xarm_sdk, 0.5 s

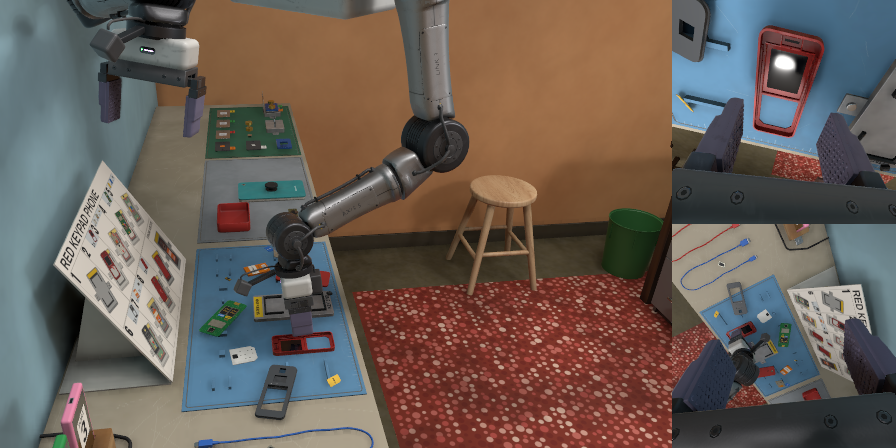R 527 168 517, 20 -3 -98, 52 -84 13, 94. L 266 192 57, 2 16 -99, -70 -71 -13, 65. Base. Camera 980 802 771, -71 -53 -48, -61 80 2
right.set_servo_cartesian([527.1, 167.9, 516.9, 172.3, -8.5, 33.1])
right.set_gripper_position(850)
left.set_servo_cartesian([266.1, 191.7, 56.8, -172.7, 5.6, -43.8])
left.set_gripper_position(584)
base.move(0.0, 0.0, 0.0)

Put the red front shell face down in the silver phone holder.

right.set_servo_cartesian([527.0, 167.8, 516.7, 172.4, -8.5, 33.1])
left.set_servo_cartesian([268.8, 193.0, 56.1, -172.4, 5.9, -43.8])
base.move(0.0, -0.1, 0.0)
